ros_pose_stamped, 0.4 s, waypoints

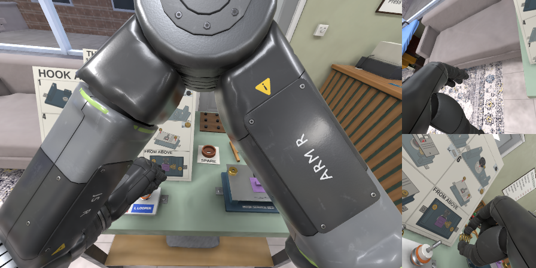R 370 -66 92, 16 -58 -80, 61 -58 54, 4, tips 16 33 124, 16 60 125, 6 44 68, -10 41 61, -21 40 55. L 419 370 312, 0 0 -100, -100 0 0, 96, tips 15 12 123, 21 -106 124, 4 -106 125, -13 -107 122, -28 -104 102. Base. Head -29 32. Camera 153 -40 414, 65 -41 -64, -48 -87 8
right_pose: {position: {x: 0.3698, y: -0.0657, z: 0.0915}, orientation: {x: 0.888, y: 0.333, z: -0.026, w: 0.317}}
right_gripper: {position: 0.0039}
right_thumb: {thumb_x: 0.0161, thumb_y: 0.0332, thumb_z: 0.1238}
right_index: {index_x: 0.0156, index_y: 0.0600, index_z: 0.1249}
right_middle: {middle_x: 0.0061, middle_y: 0.0440, middle_z: 0.0676}
right_ring: {ring_x: -0.0103, ring_y: 0.0407, ring_z: 0.0606}
right_little: {little_x: -0.0214, little_y: 0.0402, little_z: 0.0553}
left_pose: {position: {x: 0.4188, y: 0.3704, z: 0.3116}, orientation: {x: 0.708, y: -0.707, z: -0.001, w: 0.001}}
left_gripper: {position: 0.0960}
left_thumb: {thumb_x: 0.0151, thumb_y: 0.0120, thumb_z: 0.1231}
left_index: {index_x: 0.0211, index_y: -0.1057, index_z: 0.1242}
left_middle: {middle_x: 0.0040, middle_y: -0.1062, middle_z: 0.1253}
left_ring: {ring_x: -0.0125, ring_y: -0.1069, ring_z: 0.1215}
left_little: {little_x: -0.0281, little_y: -0.1044, little_z: 0.1022}
base: {forward: 0.0000, left: 0.0000, turn_left: 0.000}
head: {pan: -0.505, tilt: 0.560}

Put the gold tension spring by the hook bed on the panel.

right_pose: {position: {x: 0.3835, y: -0.0322, z: 0.0895}, orientation: {x: 0.768, y: 0.526, z: -0.215, w: 0.294}}
right_gripper: {position: 0.0007}
right_thumb: {thumb_x: 0.0162, thumb_y: 0.0362, thumb_z: 0.1231}
right_index: {index_x: 0.0159, index_y: 0.0573, index_z: 0.1239}
right_middle: {middle_x: 0.0060, middle_y: 0.0437, middle_z: 0.0682}
right_ring: {ring_x: -0.0105, ring_y: 0.0410, ring_z: 0.0611}
right_little: {little_x: -0.0209, little_y: 0.0402, little_z: 0.0553}
left_pose: {position: {x: 0.4181, y: 0.3705, z: 0.3120}, orientation: {x: 0.708, y: -0.707, z: -0.001, w: 0.000}}
head: {pan: -0.491, tilt: 0.562}
